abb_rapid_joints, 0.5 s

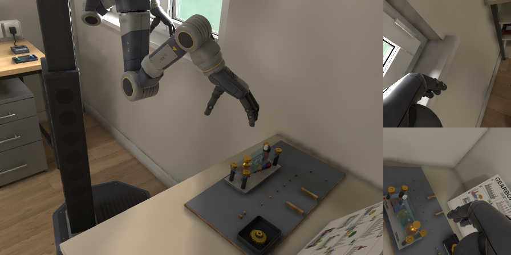R joints 78 15 -6 116 24 -99 -28, 263 -523 263, 0 0 -100, 83 -55 0, 96, tips 15 -12 123, 21 104 125, 4 106 126, -12 107 122, -28 104 102. L joints -92 -39 77 137 34 -93 19, 315 178 253, -16 6 -98, -92 34 17, 96, tips 15 12 123, 21 -106 124, 4 -106 125, -13 -107 122, -28 -104 102. Torso joints 733. Base. Camera -163 -1142 671, 39 76 -53, 91 -41 8
T_ROB_R: MoveAbsJ [78.1,15.4,-5.6,115.6,23.8,-99.3,-28.0], vmax, fine, tool0;
T_ROB_R: g_MoveTo 96.0;
T_ROB_R: Set_thumb [15.0,-12.3,122.9];
T_ROB_R: Set_index [20.7,104.3,124.7];
T_ROB_R: Set_middle [3.8,106.1,125.7];
T_ROB_R: Set_ring [-12.4,106.5,122.0];
T_ROB_R: Set_little [-28.4,104.1,102.0];
T_ROB_L: MoveAbsJ [-91.6,-38.6,77.3,136.7,33.9,-93.0,19.4], vmax, fine, tool0;
T_ROB_L: g_MoveTo 96.0;
T_ROB_L: Set_thumb [15.0,12.1,123.1];
T_ROB_L: Set_index [21.1,-105.7,124.2];
T_ROB_L: Set_middle [4.0,-106.2,125.3];
T_ROB_L: Set_ring [-12.5,-106.9,121.6];
T_ROB_L: Set_little [-28.1,-104.4,102.2];
Set_torso [732.9];
Set_base [0.0,0.0,0.0];

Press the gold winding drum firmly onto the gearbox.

Stop;
